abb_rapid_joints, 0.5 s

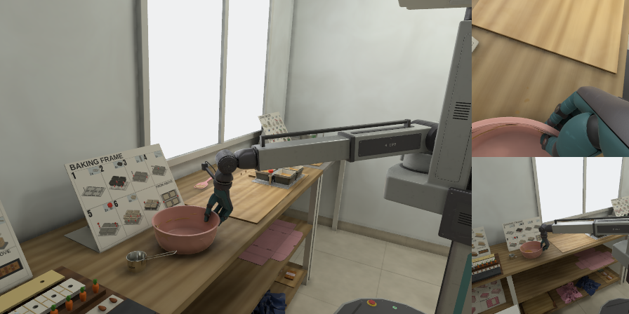R joints -55 84 316 -8 -79 152, 557 681 56, 19 60 -78, 2 -80 -60, 0, tips 16 46 121, 22 60 122, 5 62 122, -12 58 118, -27 62 108. Torso joints 686. Base. Camera -222 1418 570, 64 -72 -25, -74 -67 4
MoveAbsJ [-55.0,83.7,316.5,-7.5,-78.6,151.9], vmax, fine, tool0;
g_MoveTo 0.0;
Set_thumb [15.8,46.4,120.5];
Set_index [21.6,60.1,121.6];
Set_middle [5.0,62.0,122.1];
Set_ring [-12.1,58.3,117.6];
Set_little [-27.1,61.9,107.7];
Set_torso [686.3];
Set_base [0.0,0.0,0.0];

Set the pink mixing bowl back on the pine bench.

MoveAbsJ [-54.9,83.4,315.5,-7.3,-77.9,151.1], vmax, fine, tool0;
Set_thumb [19.0,72.4,104.5];
Set_index [20.3,44.1,115.6];
Set_middle [4.7,54.5,119.3];
Set_ring [-11.9,54.3,116.9];
Set_little [-27.0,61.9,107.7];
Set_base [0.0,-0.2,0.0];
